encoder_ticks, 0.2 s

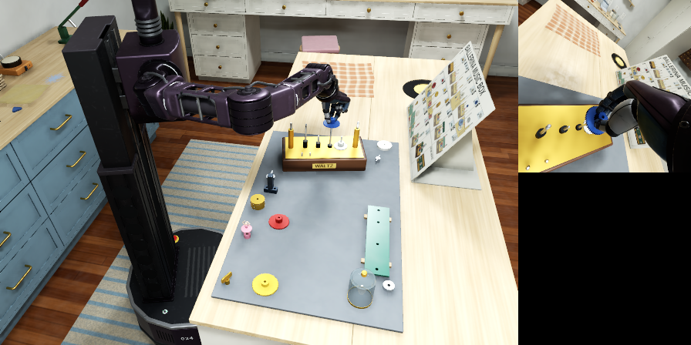R joints 105 45 -107 101 91 -46 14, 549 -103 1038, 0 0 -100, 72 70 0, 9, tips 12 26 104, 20 46 105, 5 49 106, -8 36 47, -18 35 43. Torso joints 682. Base. Camera 302 -1131 1704, 2 77 -64, 100 -6 -5
3245,2560,832,3198,3078,1526,2203,9,12,26,104,20,46,105,5,49,106,-8,36,47,-18,35,43,682,0,0,2048

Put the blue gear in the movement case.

3240,2560,830,3199,3072,1531,2205,0,13,40,100,19,43,103,5,39,101,-9,36,47,-18,35,43,682,0,0,2048
